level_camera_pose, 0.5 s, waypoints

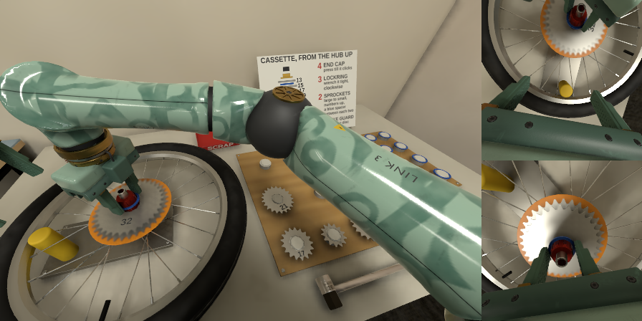R -237 308 215, -1 100 -1, 27 1 96, 43. L -382 244 181, 29 95 8, 27 0 -96, 102. Base. Head -14 43. Camera 440, 0 68 73, 100 0 0
R441577304499600499527501596043 L405561295529595508527500404102 B500500500 E500500

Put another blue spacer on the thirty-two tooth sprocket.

R441580304499600499527501596033 B500501500
